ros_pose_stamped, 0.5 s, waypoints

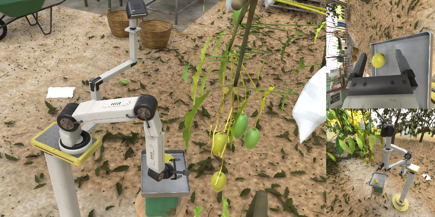R 485 257 500, 22 84 -50, 41 -54 -74, 68. Camera 862 -744 1618, -35 73 -59, 89 45 3
pose: {position: {x: 0.4846, y: 0.2575, z: 0.4999}, orientation: {x: -0.856, y: -0.132, z: -0.197, w: 0.460}}
gripper: {position: 0.0680}

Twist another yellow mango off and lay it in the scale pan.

pose: {position: {x: 0.5995, y: 0.1480, z: 0.5599}, orientation: {x: -0.740, y: -0.343, z: -0.377, w: 0.438}}
